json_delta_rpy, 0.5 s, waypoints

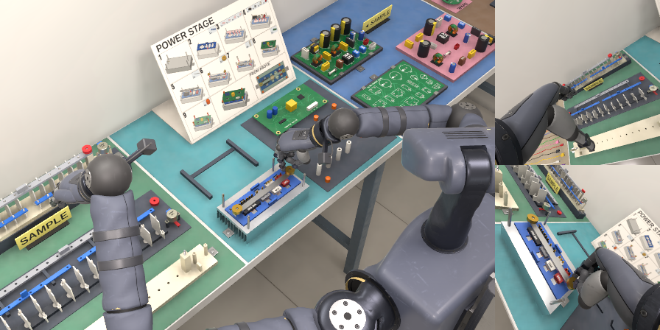R 544 -112 79, 9 6 -99, 84 53 11, 0, tips 21 44 80, 17 53 126, 6 44 75, -10 40 67, -22 38 59. L 540 419 353, 0 0 -100, -99 -17 0, 96, tips 15 12 123, 21 -106 124, 4 -106 125, -13 -107 122, -28 -104 102. Base. Camera -207 688 1333, 49 -44 -75, -66 -76 1

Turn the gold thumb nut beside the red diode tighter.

{"right": {"position": {"x": -12.4, "y": -14.8, "z": -0.5}, "rotation": {"roll": -0.2, "pitch": 0.0, "yaw": -0.2}, "thumb": {"thumb_x": 0.2, "thumb_y": 1.0, "thumb_z": 0.0}, "index": {"index_x": 0.5, "index_y": -4.2, "index_z": -1.5}, "middle": {"middle_x": 0.0, "middle_y": 0.0, "middle_z": -0.1}, "ring": {"ring_x": 0.1, "ring_y": -0.2, "ring_z": 0.1}, "little": {"little_x": 0.0, "little_y": 0.0, "little_z": -0.1}}, "left": {"position": {"x": 0.0, "y": 0.7, "z": -0.3}, "rotation": {"roll": 0.0, "pitch": 0.0, "yaw": 0.1}}, "base": {"forward": -0.1, "left": 0.0, "turn_left": -0.1}}
